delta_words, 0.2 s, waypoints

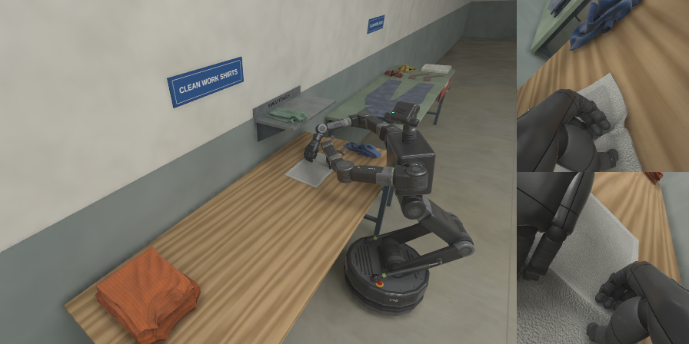R 330 1028 1787, -4 100 3, -64 0 -77, 28, tips 15 22 125, 21 65 125, 4 64 126, -12 66 121, -28 72 110. L 443 1028 1691, -4 100 3, -53 0 -85, 27, tips 15 -24 125, 21 -66 126, 4 -66 125, -13 -64 121, -28 -72 110. Base. Camera 1045, -3 53 85, 100 5 0

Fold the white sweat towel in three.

R left 2 down 4 near 4 tipaway 0 close 16t500508499i500492500m500491500r500493500l500491500 L left 3 down 3 near 3 tipaway 0 close 17t500490500i501509500m500508500r500508500l501509500 B500500500
